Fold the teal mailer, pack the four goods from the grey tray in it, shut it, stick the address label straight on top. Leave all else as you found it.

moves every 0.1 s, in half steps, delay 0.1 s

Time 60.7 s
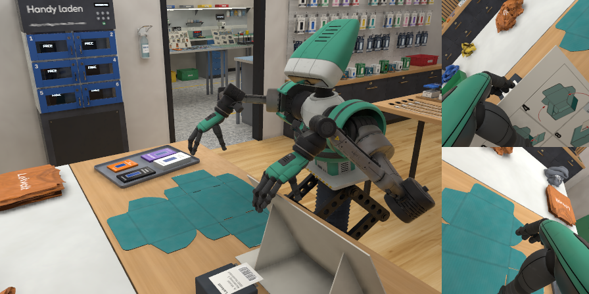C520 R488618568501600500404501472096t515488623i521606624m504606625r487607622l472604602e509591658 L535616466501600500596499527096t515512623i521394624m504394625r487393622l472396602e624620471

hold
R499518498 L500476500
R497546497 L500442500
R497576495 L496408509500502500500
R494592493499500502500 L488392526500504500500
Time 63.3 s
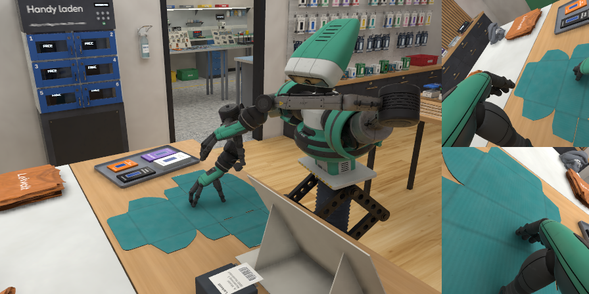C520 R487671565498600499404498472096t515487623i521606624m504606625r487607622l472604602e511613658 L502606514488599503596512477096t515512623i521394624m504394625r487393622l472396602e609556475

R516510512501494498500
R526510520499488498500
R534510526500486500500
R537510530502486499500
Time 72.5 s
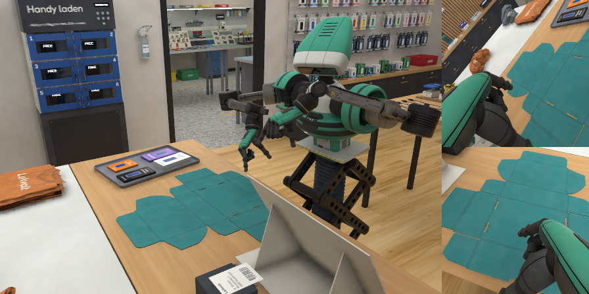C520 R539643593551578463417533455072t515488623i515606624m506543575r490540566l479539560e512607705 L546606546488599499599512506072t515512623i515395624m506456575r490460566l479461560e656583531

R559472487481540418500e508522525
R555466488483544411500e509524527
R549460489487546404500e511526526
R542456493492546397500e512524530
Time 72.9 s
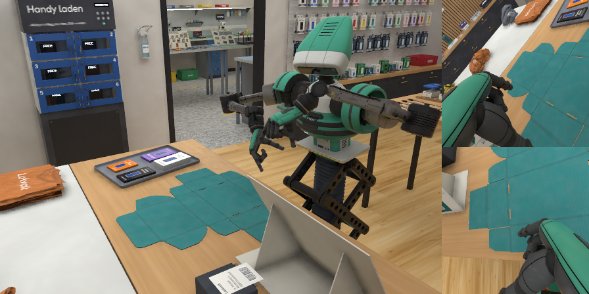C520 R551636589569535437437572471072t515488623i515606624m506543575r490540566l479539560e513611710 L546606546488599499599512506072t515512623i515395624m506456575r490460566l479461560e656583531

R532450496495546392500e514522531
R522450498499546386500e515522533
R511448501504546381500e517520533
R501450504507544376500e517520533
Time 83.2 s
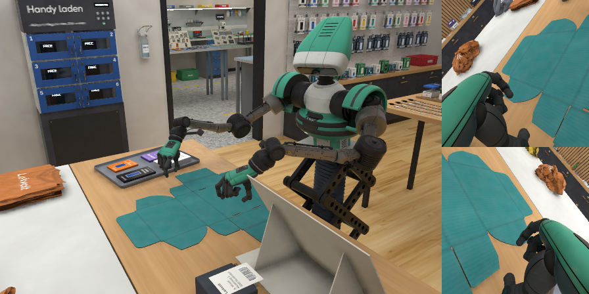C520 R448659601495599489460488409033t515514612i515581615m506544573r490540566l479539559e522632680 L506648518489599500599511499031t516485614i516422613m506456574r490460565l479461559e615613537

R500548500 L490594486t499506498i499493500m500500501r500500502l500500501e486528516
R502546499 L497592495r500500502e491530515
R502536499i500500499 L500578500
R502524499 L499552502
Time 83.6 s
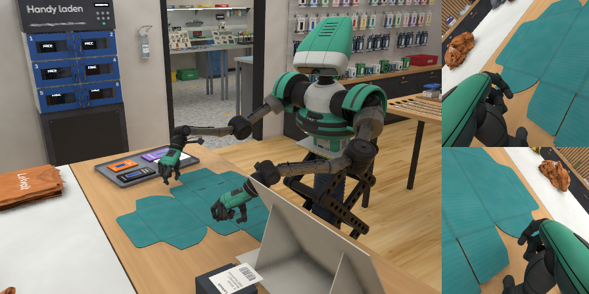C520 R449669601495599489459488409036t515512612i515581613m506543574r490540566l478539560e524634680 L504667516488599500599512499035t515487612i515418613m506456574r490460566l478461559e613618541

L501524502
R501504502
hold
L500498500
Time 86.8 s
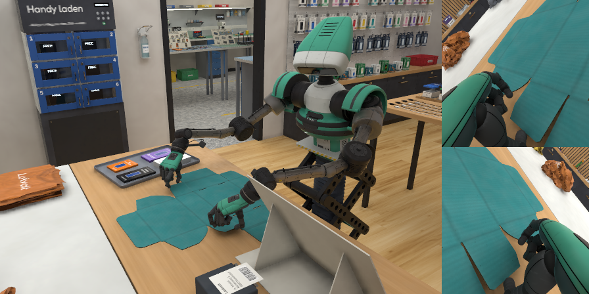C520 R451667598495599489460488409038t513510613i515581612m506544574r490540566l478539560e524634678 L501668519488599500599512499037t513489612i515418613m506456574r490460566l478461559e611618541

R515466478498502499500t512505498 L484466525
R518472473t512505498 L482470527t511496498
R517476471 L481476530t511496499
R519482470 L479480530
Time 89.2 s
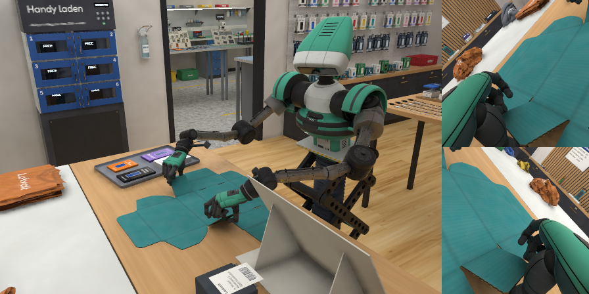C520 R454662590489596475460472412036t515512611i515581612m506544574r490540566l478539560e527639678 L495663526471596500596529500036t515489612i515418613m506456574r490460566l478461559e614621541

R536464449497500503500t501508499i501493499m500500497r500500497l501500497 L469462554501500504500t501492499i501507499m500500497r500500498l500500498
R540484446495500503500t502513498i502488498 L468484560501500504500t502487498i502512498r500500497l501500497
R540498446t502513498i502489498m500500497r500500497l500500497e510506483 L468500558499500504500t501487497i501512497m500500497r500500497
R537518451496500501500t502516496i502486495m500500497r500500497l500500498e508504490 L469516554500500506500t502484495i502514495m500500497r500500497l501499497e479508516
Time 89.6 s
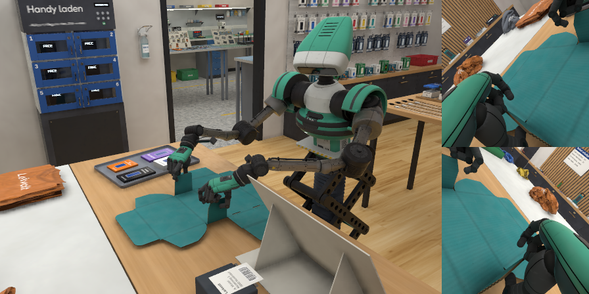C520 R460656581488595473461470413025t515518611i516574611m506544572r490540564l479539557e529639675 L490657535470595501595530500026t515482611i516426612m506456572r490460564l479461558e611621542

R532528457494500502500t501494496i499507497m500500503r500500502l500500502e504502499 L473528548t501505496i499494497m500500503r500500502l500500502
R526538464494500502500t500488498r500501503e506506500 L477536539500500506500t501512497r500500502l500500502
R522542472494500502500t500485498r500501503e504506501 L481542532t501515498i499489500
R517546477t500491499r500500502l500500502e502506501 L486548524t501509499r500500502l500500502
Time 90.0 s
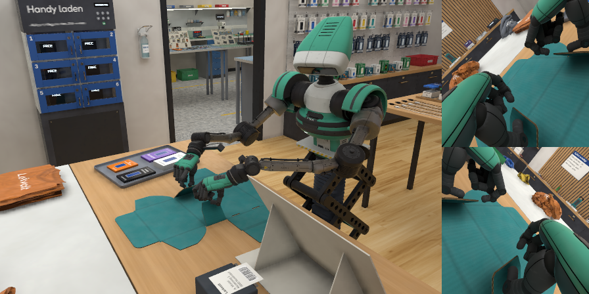C520 R467662571487594469461467414026t516519607i516575607m506543574r490540565l479539558e530640674 L484663546466594501594534500025t516481606i516426608m506456573r490460564l479461558e607624547

R510544483e502504499 L489546515
R506532492 L496534509t500504498
R503508497t501498497 L499508502t500503498
R500476500 L500478500t500502498
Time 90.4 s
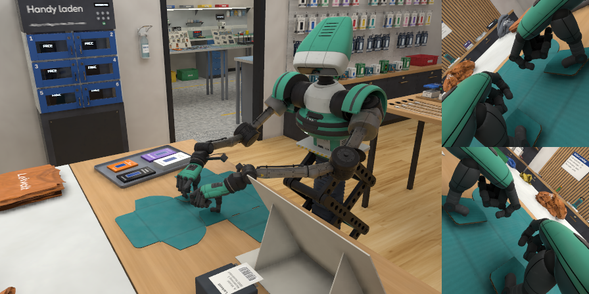C520 R469670568487594468461466414031t516514607i516577607m506544574r490540566l479539560e530640674 L482670548466594501594534500030t516485607i516424608m506456574r490460566l479461560e605626549

R500450500t501499497 L500450500501500502500
R498418501 L500416500t500501497
R501400502t499495500i499504503 L504400499t500504500i499496502
R500396515502500499500t498495503i499505505 L513396495499500498500t499504503i499495505
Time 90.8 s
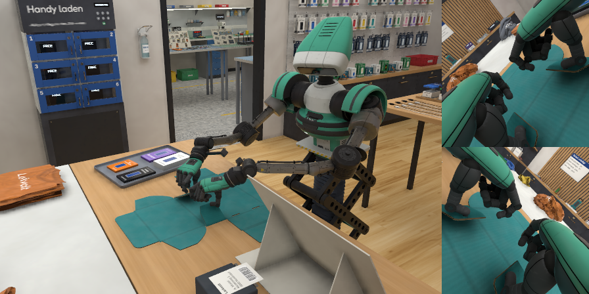C520 R469658568486594468461465415029t517516607i516577608m506544574r490540566l479539560e528637674 L482659549465594501594535500029t516484607i516423608m506456574r490460566l479461560e606622546

R502410532506500498500t498497503 L530410490500502494500t499503503e519460470
R514426562508500498500t499499503 L563426488500502494500t499501503
R530440589507498496500t500500503 L594440488500502492500t500500502
R541464609507498496500t500500502 L618466492500502492500
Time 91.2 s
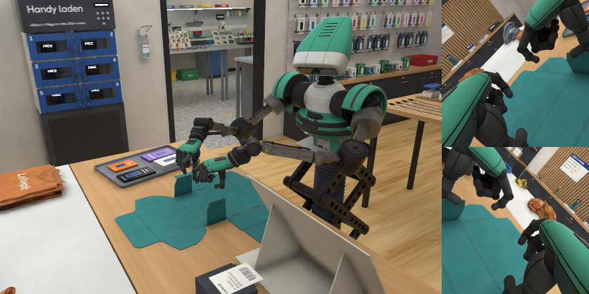C520 R470641577487595471461469413036t515512610i515582612m506544574r490540566l479539560e524635681 L490642546468595501595532499036t515488611i515419613m506456574r490460566l479461560e615616539

R547486618507498496500 L627484496500502492500t500500501
R552504621509498496500 L630504499501502489500
R554508620509498494500 L630508499501502489500
R557512617509498494500 L629516504501502489500e620472483
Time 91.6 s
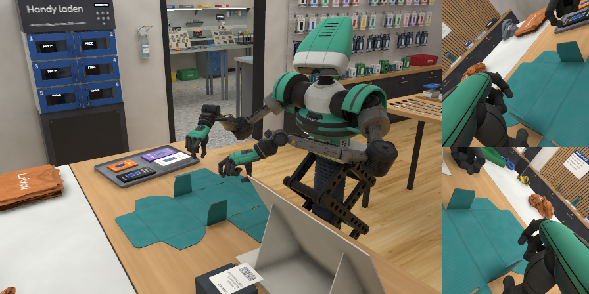C520 R480638600489596476461473412036t515512612i515582612m506544574r490540566l479539560e527640701 L515639545473596500596527499036t515488612i515419613m506456574r490460566l479461560e637615532

R561516614509498496500 L630518507499502490500
R566524611509498496500 L628524514501502489500
R568534604509498496500 L623534520501502489500
R562560587509498496500 L604562520501502489500
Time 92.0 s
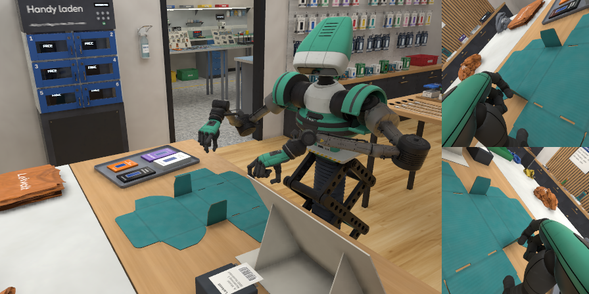C520 R493642623491598480461478410036t515512612i515582612m506544574r490540566l479539560e536642724 L541643547478598500598522498036t515488612i515419613m506456574r490460566l479461560e661607532

R548588566509498496500 L581588518502502491500
R528614536509498494500 L547612513502502491500
R512620513509498494500 L518620506502502491500
R502602501507498496500 L501602502500502492500
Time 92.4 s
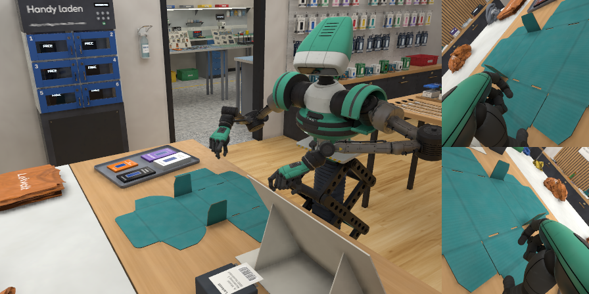C520 R501656634493599485462483409036t515512612i515582612m506544574r490540566l479539560e546642735 L555657550483599501598517497036t515488612i515419613m506456574r490460566l479461560e670604534

R500570500 L498570501
R500534500502500499500 L500532500499500498500
hold
hold
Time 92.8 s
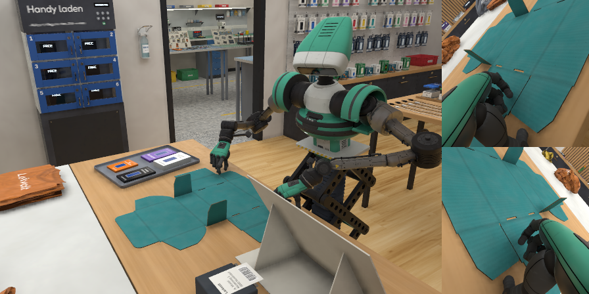C520 R501672634496599488462487408036t515512612i515582612m506544574r490540566l479539560e550645735 L555673550487599501599513496036t515488612i515419613m506456574r490460566l479461560e667609534

hold
hold
R498500501 L498502499
R496504499502500501500 L497504495499500498500
R495508497 L495504495
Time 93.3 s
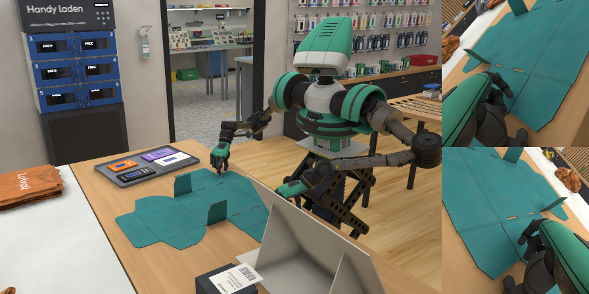C520 R501672634496599488462487408036t515512612i515582612m506544574r490540566l479539560e549645735 L555673550487599501599513496036t515488612i515419613m506456574r490460566l479461560e667610534

R497508495 Lt499500500
R501508496 L496502501
R503506495 L495502503
R504506493t501501500 L493504506
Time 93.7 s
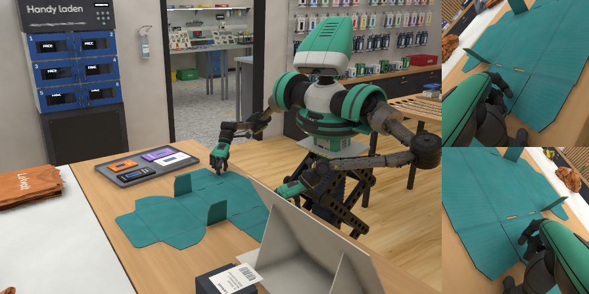C520 R501673634495599489462488408036t514511611i515582612m506544574r490540566l479539560e549645734 L555673550488599501599512496036t515488611i515419613m506456574r490460566l479461560e666610534

R506504490 L492504508
R507504488 L492504510
R507504488t502500501 L493502512
R506504490 L494502510
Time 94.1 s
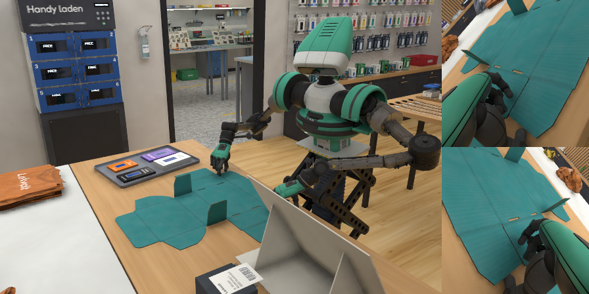C520 R502673632495599490462488408036t513512611i515582612m506544574r490540566l479539560e549646733 L553673552488599500599512496036t513488611i515419613m506456574r490460566l479461560e664612534

Rt504500501 Lt503500501
Lt505499501
R503506497498500499500t506501500 L497504505500500500500t506499501
Lt507499500
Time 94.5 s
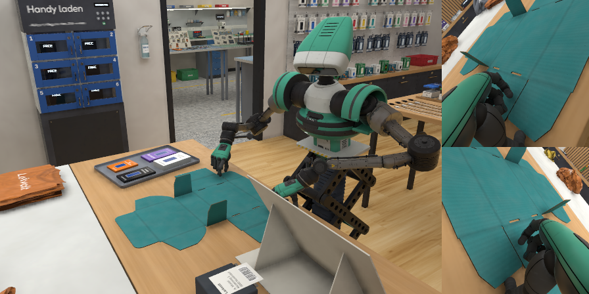C520 R502673631495599490463488408037t512511612i515582612m506544574r490540566l479539560e549646732 L553673552488599500599512496037t511489612i515419613m506456574r490460566l479461560e664612534

Rt507502500 Lt508498500
Rt507502500
Rt508502500 Lt509498500
R505502495 L495502505503500503500t510498500
R505500495497502497500t509502500 L496498507
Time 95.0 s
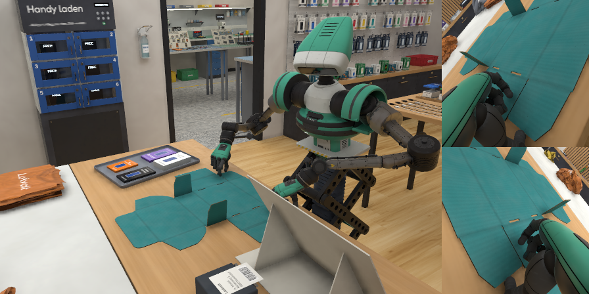C520 R502673632495599489463488408037t512511612i515582612m506544574r490540566l479539560e549646733 L553673552489599500599511495036t512489612i515419613m506456574r490460566l479461560e664612534

R506496492 L496494509503498503500t511497500
R507490494t510503499 L496488509
R509482494t510504499 L496480509t511496499
R508474492 L495472512
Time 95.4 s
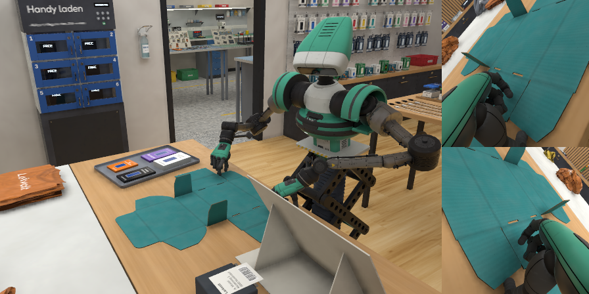C520 R502671631495599489463488408038t513510613i515582612m506544574r490540566l479539560e548646732 L553671552488599500599512496038t513490613i515419613m506456574r490460566l479461560e665611534

R510468489t511505498 L494466516t511495498
R513464486 L490462519t511494498
R514464482t511506498 L489462521t512494497
R515466479t512506498 L486464524
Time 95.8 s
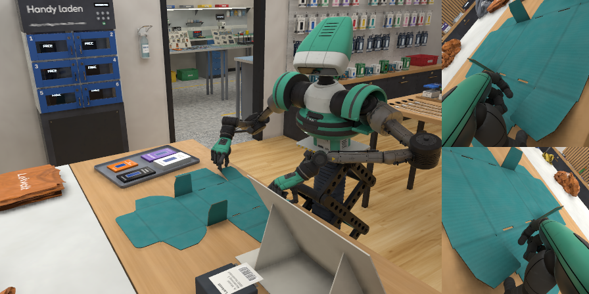C520 R503664630495599489463488408037t513511612i515582612m506544574r490540566l479539560e545645731 L552664553488599500599512495037t513489612i515419613m506456574r490460566l479461560e664610534

R517472477 L484468527t512494497
R518476475 L482474527
R518480473 L480480528t509496499
R514484476498502499500 L483484523502498501500
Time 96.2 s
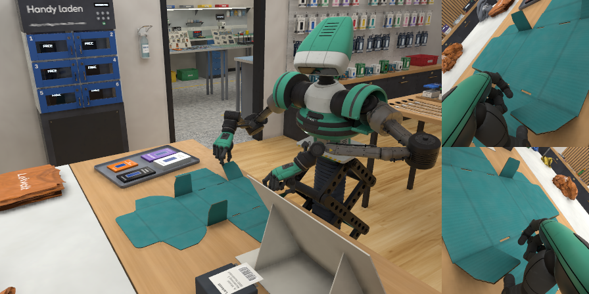C520 R505657626496599489463488408034t517514610i515582612m506544574r490540566l479539560e542645727 L550657557488599501599512495032t519485608i515419613m506456574r490460566l479461560e662610533

R498488494492502502500 L494486502503498510500t505499502
R482494517485502506500t505501501 L508492475502498516500t504500503
R468516543479502507500t504500501 L527514452502498522500t503501503
R466536559478502510500t494497502 L537536445500500525500t494503502
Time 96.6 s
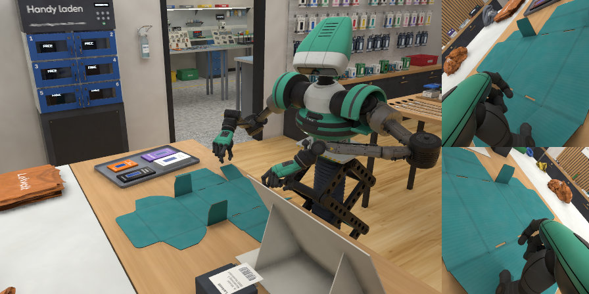C520 R502656628493598480463479410032t524515610i515582612m506544574r490540566l479539560e546645732 L550656554479598502598521497032t525485611i515419613m506456574r490460566l479461560e667607534

R476534543t491497501 L529534461t491503501
R490516519495500503500
L499502496
R498502499500500500500
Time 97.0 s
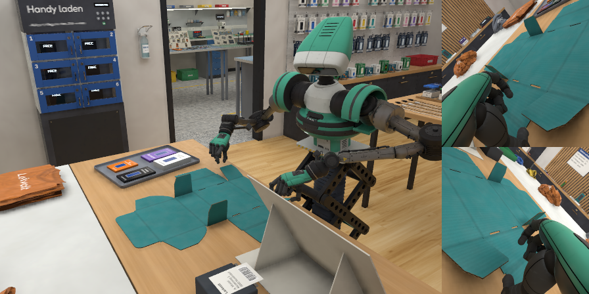C520 R499660634490596474463472411035t516513611i515582612m506544574r490540566l479539560e552644738 L554661549472596502596528496035t516488612i515419613m506456574r490460566l479461560e672603535

R500500500t499499500
R504518499 L501516502
R505550497e524516496 L501550504
R512562484 L491562515
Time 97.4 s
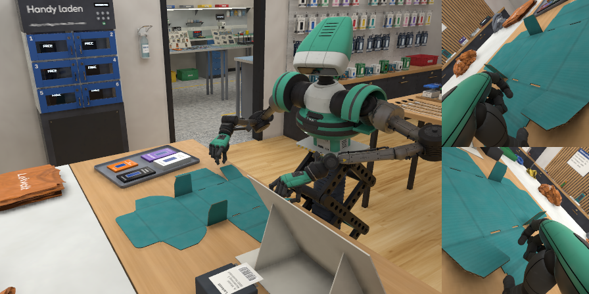C520 R500665633490596474463472411036t515512611i515582612m506544574r490540566l479539560e554645738 L554665549472596502596528496035t516488612i515419613m506456574r490460566l479461560e672605535

R524538465 L478540535
R530502457 L472502542
R524472465 L479472537
R520456472 L483454529
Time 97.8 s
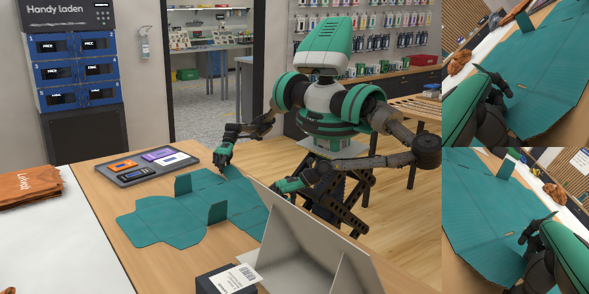C520 R504668626490596474463472411036t514512611i515582612m506544574r490540566l479539560e555649733 L550668556472596502596528496036t515488612i515419613m506456574r490460566l479461560e667611535

R522446467 L480444534
R526448458498500501500t501503500i500498500r500500499 L473446540501500502500t500498499i500501500
R531456451496500501500t501506499i501495499m500500498r500500498l500500498 L469458549501500504500t500495499i500505499m500500499r500499498l500500499
R538472447496500501500t501510499i501491498m500500497r500500497l501500497 L467474556500500506500t501490498i501509498m500500497r500500497l500500497e458530498
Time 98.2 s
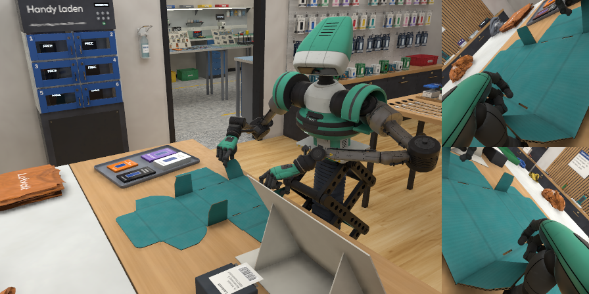C520 R508659620489596474463472412035t514512611i515580612m506544574r490540566l479539560e551651728 L546658562472596502596528496034t515487612i515419613m506456574r490460566l479461560e664613534

R540488446494500502500t502515498i502487497m500500497r500500497 L468490560t502485497i502514496r500500497l501500497
R538508449494500502500t502514497i502488497m500500497r500500497l501501497 L469508556499500504500t502486497i502513497m500500497r500500497
R533524452494500502500t503519489i503484489m500500497r500500497 L472524551502498506500t503481489i504516488m500500497r500500497l501499498
R529534459496500501500t501491496i499509498m500500504r500500502l500500502 L474534544502498506500t501510497i499490498m500500504r500500502l500500502
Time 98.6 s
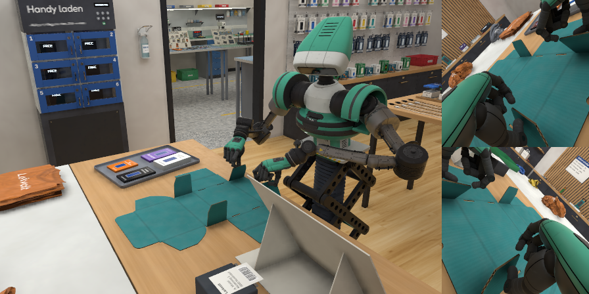C520 R517658608488595470463468413007t516531607i518563606m506544569r490540562l479540555e552656717 L538658575468595502595532497007t516469607i518438606m506456570r490460562l479460556e654623536

R524538467496500501500t500483499m500500502r500500502l500500502 L478538535500500506500t500517499r500501503l500500502
R520542474496500501500t499479502m500500502r500500502 L484544527t499521502r500500502
R513548480t500487500m500500502r500500502l500500502 L489548520t499512499i499496501r500500502l500500502
R509540487 L491540513
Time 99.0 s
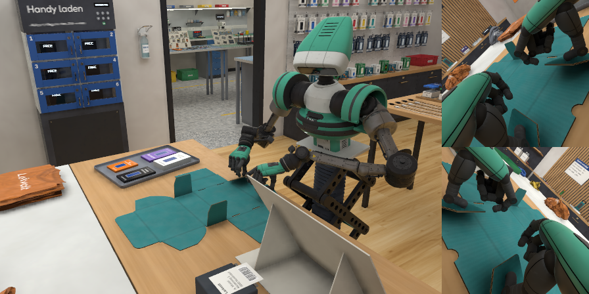C520 R521667602488594468464466413031t516514607i516576607m506543573r490540564l479540558e556659715 L535667581465594502594535497031t516486607i516424607m506456575r491460564l479461558e650630539

R505524495 L496522507
R500494500t501498497l500499501 L501494502t501502497
R499466502t501500497r500500501 L502466499t501501497
R498434501t500501496 L499434498t501500497
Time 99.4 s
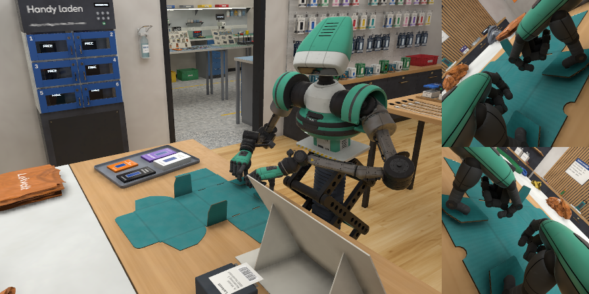C520 R521667602488594468464466413032t516513608i516576607m506543574r490540566l479539560e557659714 L534667582465594502594535497031t516487608i516424607m506456575r491460566l479461560e649631539

R500406500t500501496 L500406500e486464479
R495396505500496500500t499496503i499506505 L504396493500504500500t499505503i499494505
R488398516502490501500t499496504 L510398481499510496500t499504504
R464414536506482500500i499504504e440466491 L517414454498518492500t499502504
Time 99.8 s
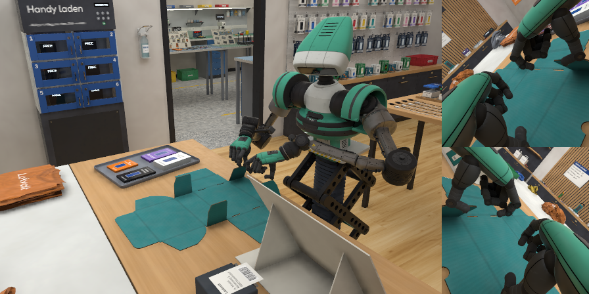C520 R520648603488594468466466412035t516512610i515581611m506543574r490540566l479539560e548656709 L535648580466594503594534494036t515489610i515419612m506456575r491460566l479461560e648623535

R435430560510476499500e440458516 L528430416497524490500i500499501
R411452579510474499500t500500501e449452536 L536452385497526490500
R399474588510474499500e460454544 L538470370498526492500
R393492590510474499500e469460539 L537488364498528492500
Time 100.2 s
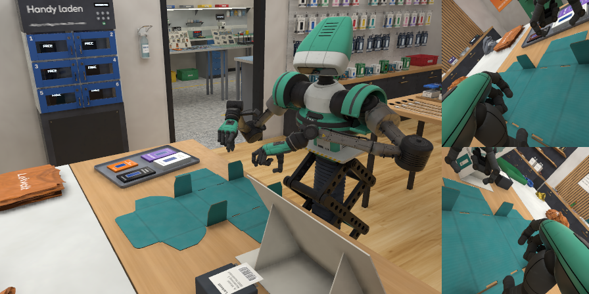C520 R505637617493596473482472406036t515511611i515582613m506543574r490540566l479539560e538648715 L541637560473596505593528477036t515488612i515418613m506456575r491460566l479461560e658608532

R389502589510472497500e470462526 L534500361498528492500
R387510581510472497500 L528510362498528492500
R385522573510474499500 L519522365496526493500
R393548557511474501500 L508546380496526491500
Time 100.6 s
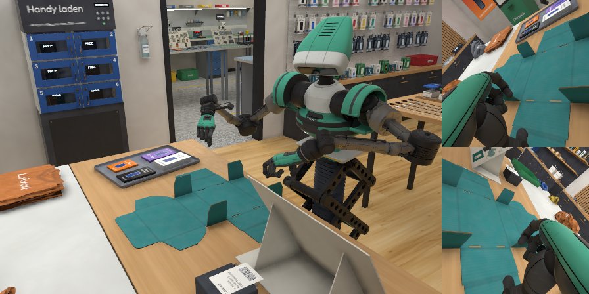C520 R482639634499597478500478403036t515511612i515582613m506543574r490540566l479539560e531640718 L547639533479597508589523460036t515488612i515418613m506456575r491460566l479461560e659607532

R413582537511474501500 L496580406496528491500
R442614517510474499500 L491614440496528491500
R472632503510474499500 L491634473496528491500
R491620498509476502500 L496622493496522491500
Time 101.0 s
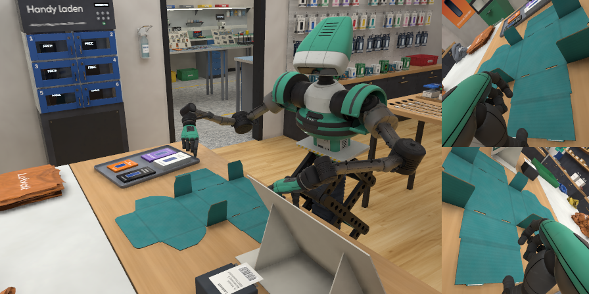C520 R470656639503598483516483403036t515511612i515582613m506543574r490540566l479539560e528637714 L547656519485598510582518445036t515488612i515418613m506456575r491460566l479461560e649614532

R501590498507482502500 L499592502496516493500
R502552499504490501500 L501552502495510497500
R502524499 L501522502
hold
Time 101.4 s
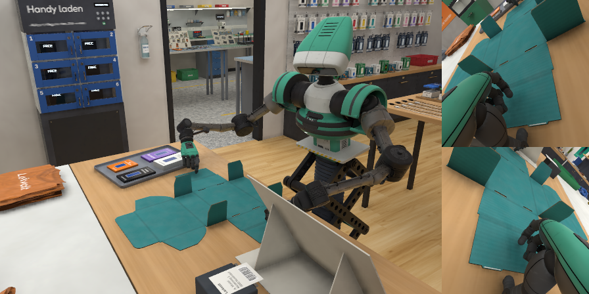C520 R470672639504599487526487404036t515511612i515582613m506543574r490540566l479539560e528639709 L547672519489599509576514436036t515488612i515418613m506456575r491460566l479461560e641621534

R501498502501500502500
hold
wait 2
R503500497 L501502498499500498500
R505500497 L501506496499502496500
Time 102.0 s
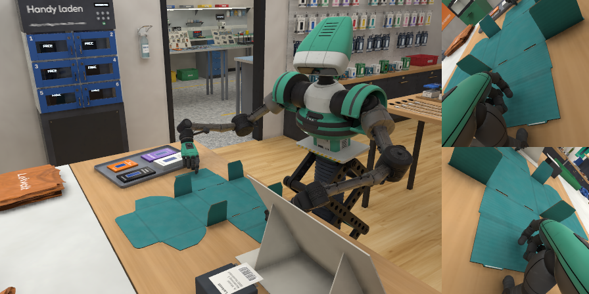C520 R470672639504599488527487404036t515511612i515582613m506543574r490540566l479539560e528640710 L547672519490599509576513436036t515488612i515418613m506456575r491460566l479461560e641621534

R507502494502500501500 L499506498
R505502495 L498504501
R505504495 L497504505
R505506495 L496504507
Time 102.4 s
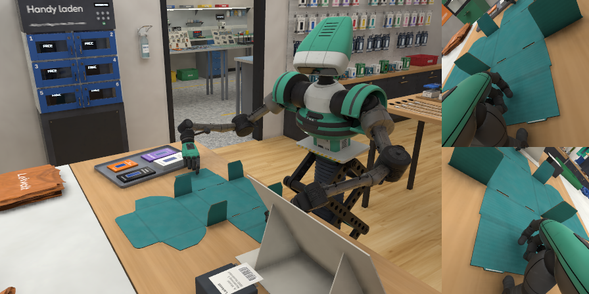C520 R471673638503599489527488404036t515511612i515582613m506543574r490540566l479539560e528640710 L547673519491599508575512435036t515488611i515418613m506456575r491460566l479461560e640621534

R504504493 L494504510
R505504488 L492504510t500500501
R507504488t500500501 L493504512
R507504488 L493504512
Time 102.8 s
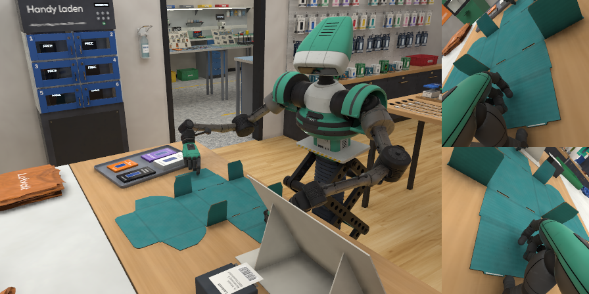C520 R472673637503599489527489404036t515512611i515582613m506543574r490540566l479539560e528640709 L546673520491599508576512435036t515488611i515418613m506456575r491460566l479461560e640621534

R506504492
hold
L497504503
hold
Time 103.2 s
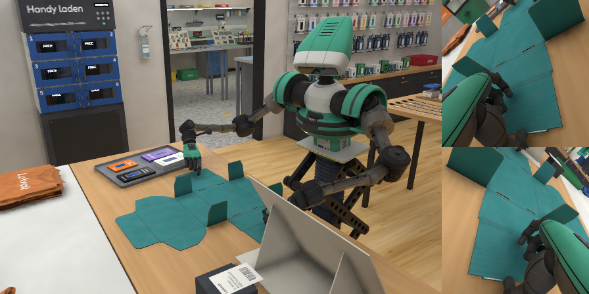C520 R472673636502599489527489404037t514511612i515582613m506543574r490540566l479539560e529640709 L545673521491599508575511435037t514489612i515418613m506456575r491460566l479461560e640621534

R501504498t502502500 Lt502499500
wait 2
R505504495501500498500t502502500 L497504505499500498500t502498500
R506502490504500499500 L494502510497500495500
R506500490511500501500 L492500510494500491500
R506498490516500504500t503503500 L492498510491500488500
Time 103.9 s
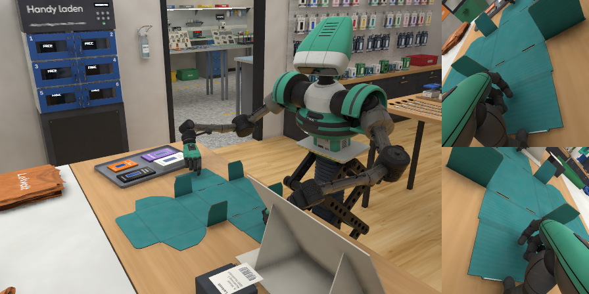C520 R472673635503600491527490404037t514510612i515582613m506543574r490540566l479539560e528640708 L545673521493600506576509435037t514489612i515418613m506456575r491460566l479461560e639621534

R506492490522500505500t503504499 L494492510485500483500
R506486490524502506500t503505499 L494486510482500480500t502496499
R506482490524500506500t502506498 L492482510485500481500
R507482488520500505500t502506498 L491480513488500485500t503495498
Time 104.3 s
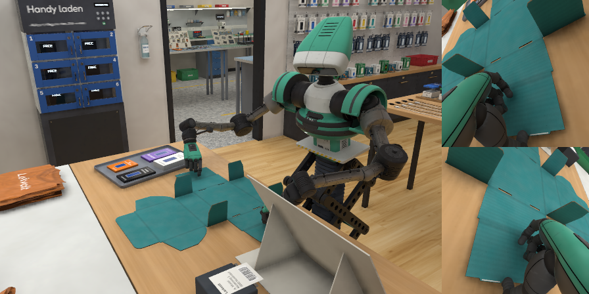C520 R473671635498600507526507404038t515509613i515582613m506543574r490540566l479539560e525637706 L545672522506600495576492435038t515491613i515418613m506456575r491460566l479461560e635618534

R509476487 L491476515t503494498
R511472485500500500500t502506497 L490470517500500500500
R512464484484500496500t502507497 L490466519511500512500t502493497
R514460482471500491500 L489460521520500522500
